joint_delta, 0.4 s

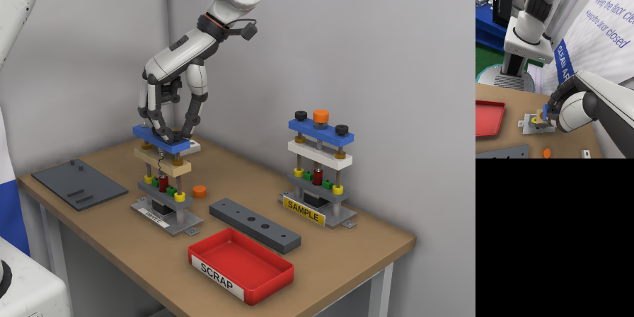R joints 1 31 82 -25 124 166, 546 42 219, -1 0 -100, -84 54 1, 16, tips 22 49 176, 34 87 178, 9 86 177, -14 58 91, -30 56 82. Torso joints 531. Base. Camera -166 -754 651, 67 61 -42, 66 -75 -1

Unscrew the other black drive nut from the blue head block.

R442520467322591249484t501519493i498489497m499490497r500501494l501501496 B500500500
